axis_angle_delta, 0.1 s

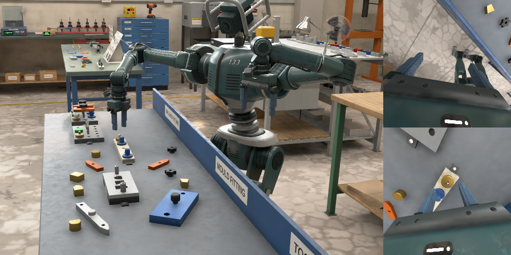R 405 -347 86, 1 0 -100, -96 -30 -1, 55. L 339 359 285, 0 0 -100, 0 -100 0, 110. Base. Camera 1603 1337 666, -67 -69 -27, -72 69 2

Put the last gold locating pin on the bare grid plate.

right position: 0.0 0.1 -1.7
left position: 0.0 0.0 0.0
base: 0.0 0.0 0.0
